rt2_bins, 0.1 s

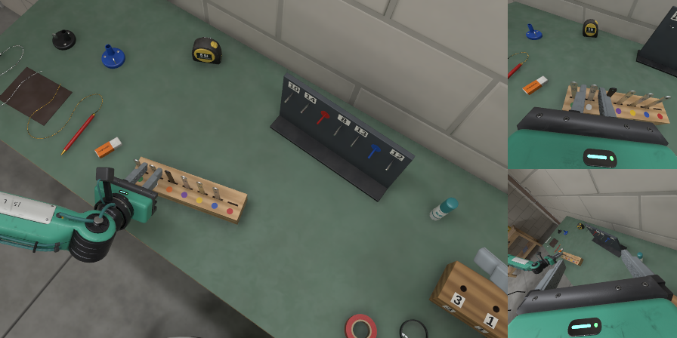R 625 -252 424, 41 76 -51, 71 -61 -34, 110. L 507 332 94, 82 20 -54, 23 -97 0, 24. Camera 352 -40 971, 30 21 -93, 57 -82 0

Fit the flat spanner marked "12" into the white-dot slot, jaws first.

0 128 128 128 128 128 128 0 125 127 144 128 128 128 188
